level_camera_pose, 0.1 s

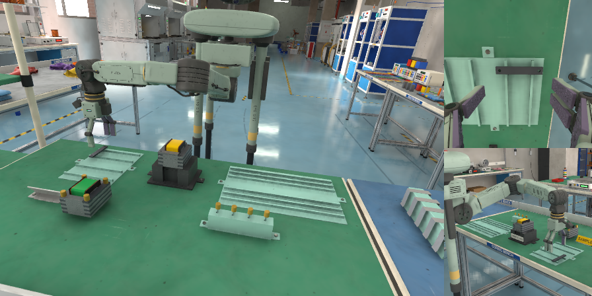R -420 400 889, 1 100 0, 18 0 98, 104. Base. Camera 466, 2 42 91, 100 -6 0
R395600472501600500518500598104 B500500500

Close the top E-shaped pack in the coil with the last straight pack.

R391604474500600500518500598104
